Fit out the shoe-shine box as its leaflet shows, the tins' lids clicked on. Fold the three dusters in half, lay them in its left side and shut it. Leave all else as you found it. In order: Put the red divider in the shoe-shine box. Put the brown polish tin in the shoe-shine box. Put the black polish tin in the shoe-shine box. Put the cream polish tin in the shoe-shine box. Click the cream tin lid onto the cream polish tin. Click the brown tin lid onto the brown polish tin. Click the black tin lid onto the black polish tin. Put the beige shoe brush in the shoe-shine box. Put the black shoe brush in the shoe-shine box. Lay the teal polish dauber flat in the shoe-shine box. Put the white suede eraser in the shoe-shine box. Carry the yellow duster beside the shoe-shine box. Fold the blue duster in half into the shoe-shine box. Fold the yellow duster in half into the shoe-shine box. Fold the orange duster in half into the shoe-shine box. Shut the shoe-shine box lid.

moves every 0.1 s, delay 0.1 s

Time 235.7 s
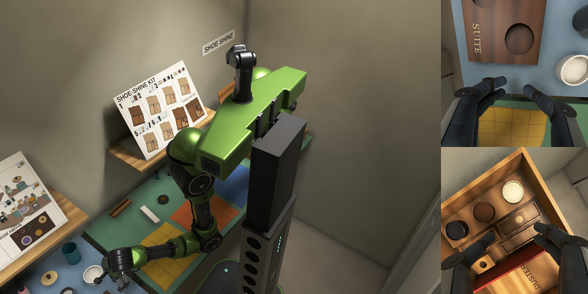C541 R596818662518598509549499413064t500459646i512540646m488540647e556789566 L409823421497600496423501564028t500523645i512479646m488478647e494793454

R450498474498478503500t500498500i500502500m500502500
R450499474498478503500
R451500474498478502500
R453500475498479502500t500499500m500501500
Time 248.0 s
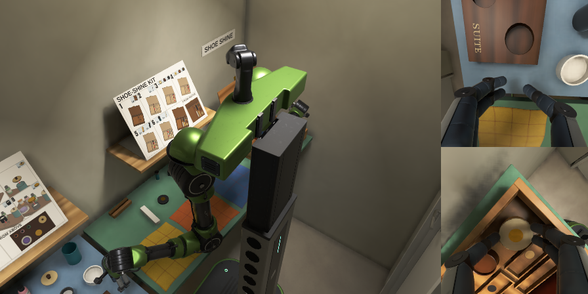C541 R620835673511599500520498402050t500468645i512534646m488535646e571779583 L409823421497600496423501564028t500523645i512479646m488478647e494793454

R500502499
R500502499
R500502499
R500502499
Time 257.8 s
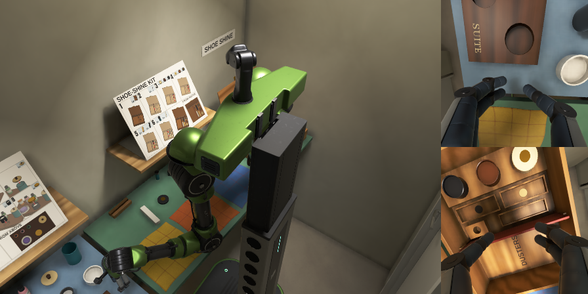C541 R581817654508599509567501426067t500457645i512541646m488541646e553791562 L409823421497600496423501564028t500523645i512479646m488478647e494793454

R456500477500478504500i500502500
R457500477499478504500t500499500
R457500478499478504500t500498500m500501500
R457500477499478503500
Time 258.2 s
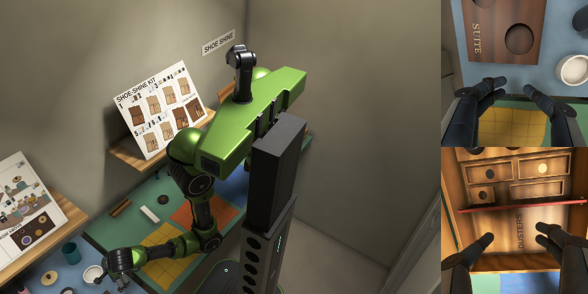C541 R566818646502600510584503445069t500456645i512543646m488542646e549792556 L409823421497600496423501564028t500523645i512479646m488478647e494793454

R456500477500478503500t500498500i500502500m500502500
R455500477500479504500
R453501476500479504500
R449501475500479505500t500499500
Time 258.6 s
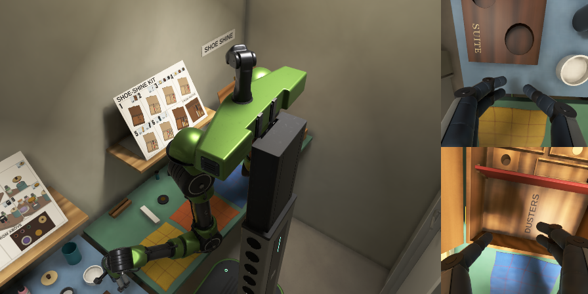C541 R548818637496599509596507471073t500455645i512544646m488544646e546793550 L409823421497600496423501564028t500523645i512479646m488478647e494793454

R446501474500480505500
R445504475501482507500
R444508475501483509500
R444513475501485511500
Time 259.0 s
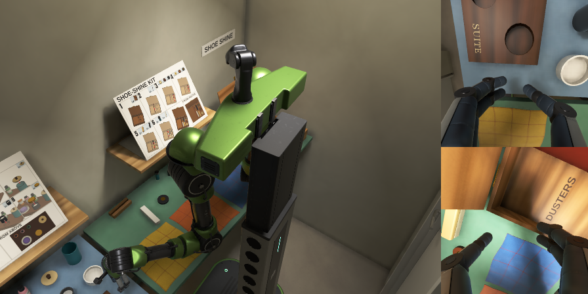C541 R531819630488599509599513490073t500454645i512545646m488544646e544794542 L409823421497600496423501564028t500523645i512479646m488478647e494793454

R445516476501486511500
R445519477501488510500
R445520479501489509500
R444521480501490507500
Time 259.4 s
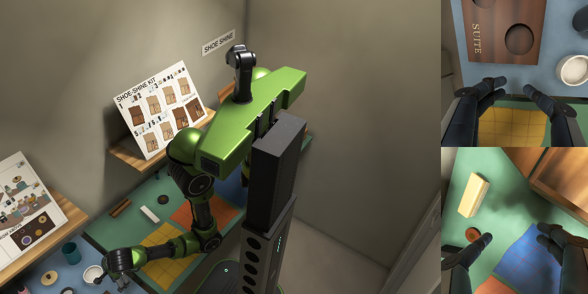C541 R512825622476597507597523505073t500454645i512545646m488544646e544793534 L409823421497600496423501564028t500523645i512479646m488478647e494793454

R444520481501491505500
R443519481501493501500
R443518483500495497500
R445516485500496495500
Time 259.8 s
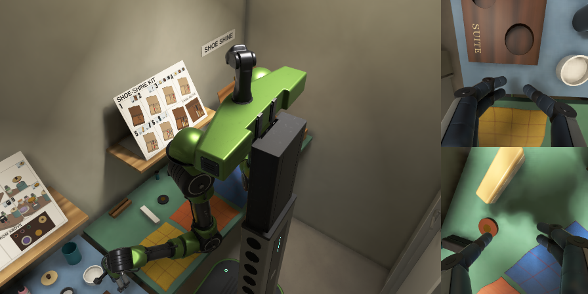C541 R492832615474596505596525515073t500454645i512545646m488544646e546793532 L409823421497600496423501564028t500523645i512479646m488478647e494793454

R449514488500497496500
R458512491500498498500
R469509494500499499500
R482505497
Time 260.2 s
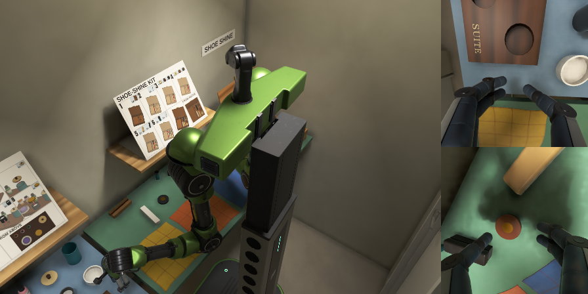C541 R476837611478598504596521518073t500454645i512545646m488544646e547793536 L409823421498600496423501564028t500523645i512479646m488478647e494793454

hold
hold
hold
hold
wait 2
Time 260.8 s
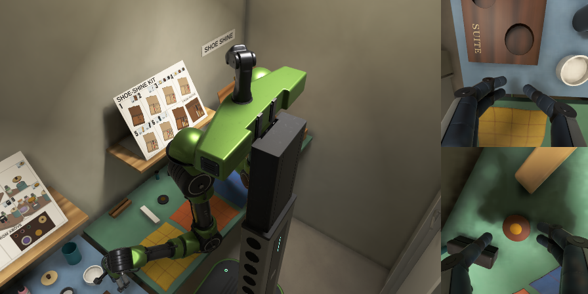C541 R475837611478598504596521518073t500454645i512545646m488544646e546793537 L409823421498600496423501564028t500523645i512479646m488478647e494793454

R502500500
hold
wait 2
R499502500501500497500
R498504499501500494500t500501500
